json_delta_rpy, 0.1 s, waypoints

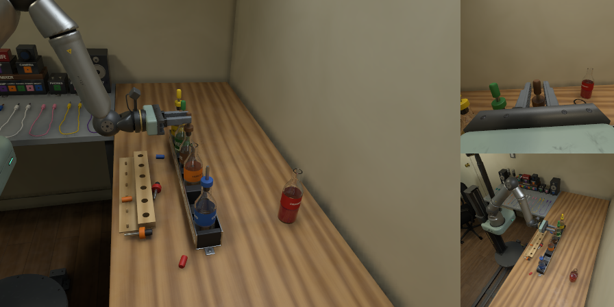R 662 34 219, 100 5 0, 5 -100 1, 25. Base. Camera 516 -839 655, 27 80 -53, 96 -27 9

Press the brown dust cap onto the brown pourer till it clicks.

{"arm": {"position": {"x": 3.2, "y": 0.4, "z": 17.0}, "rotation": {"roll": 0.5, "pitch": 0.8, "yaw": -0.1}}, "base": {"forward": 0.0, "left": 0.1, "turn_left": 0.0}}
